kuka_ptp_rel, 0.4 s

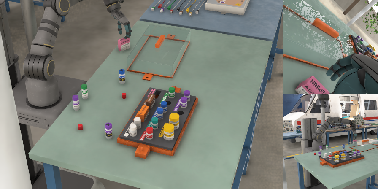R joints -94 40 -24 67 -21 87 108, 244 445 80, 0 0 -100, 86 -52 0, 39, tips 13 14 104, 18 65 105, 4 65 105. Torso joints 466. Camera 1003 -1361 1120, -29 77 -58, 94 34 -1

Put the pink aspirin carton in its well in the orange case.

PTP_REL {A1 -0.01, A2 1.73, A3 0.33, A4 2.55, A5 0.41, A6 -3.35, A7 2.38}
GRIP(27.3)
SET_thumb({thumb_x 0.8, thumb_y 7.1, thumb_z 0.0})
SET_index({index_x 0.0, index_y -5.1, index_z 0.0})
SET_middle({middle_x 0.0, middle_y -5.7, middle_z 0.0})
